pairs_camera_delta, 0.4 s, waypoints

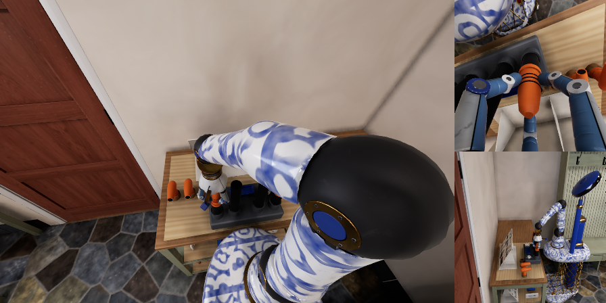R -42 164 607, 2 68 73, -75 -47 46, 28, tips 0 -23 146, 18 10 145, -20 11 146. Base. Camera 779, 0 -69 -73

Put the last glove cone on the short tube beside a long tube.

position x=+0 y=-1 z=-1 grip=+3 thumb thumb_x=+0 thumb_y=-2 thumb_z=+0 index index_x=+1 index_y=+1 index_z=+0 middle middle_x=-2 middle_y=+2 middle_z=+0
